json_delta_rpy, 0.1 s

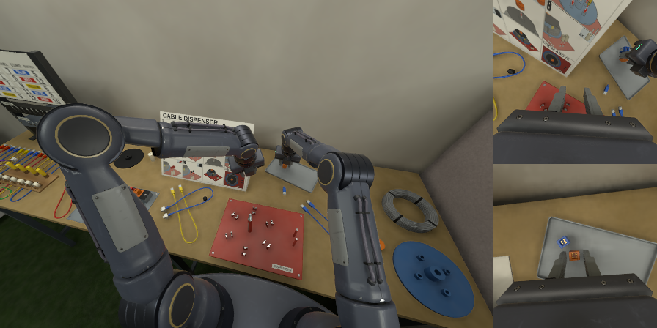R 690 -32 37, 28 0 -96, -2 -100 -1, 32. L 489 111 167, 34 0 -94, 44 -88 16, 34. Base. Camera 52 18 692, 66 15 -73, 22 -97 0

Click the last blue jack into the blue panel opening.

{"right": {"position": {"x": 0.4, "y": 0.3, "z": -1.0}}}
